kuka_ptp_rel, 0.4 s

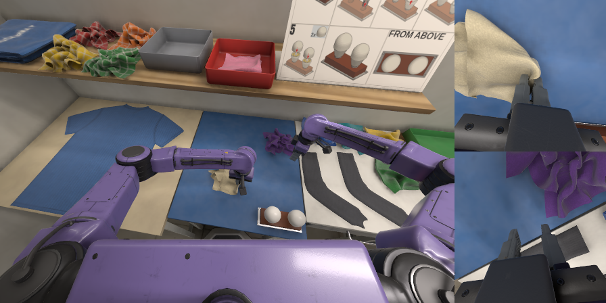R joints 87 62 72 97 -70 -83 1, 502 -327 67, 0 0 -100, 86 -51 0, 34. L joints 67 11 85 95 -83 -100 106, 380 -58 30, 0 -1 -100, -19 -98 0, 8. Torso joints 753. Base. Head 0 57. Camera 120 0 695, 54 0 -84, 0 -100 0

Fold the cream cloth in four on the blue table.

R: PTP_REL {A1 -0.02, A2 0.03, A3 0.01, A4 -0.02, A5 0.01, A6 0.03, A7 -0.06}
L: PTP_REL {A1 0.07, A2 -0.91, A3 -0.16, A4 -0.73, A5 0.15, A6 -0.01, A7 0.23}
L: GRIP(31.5)
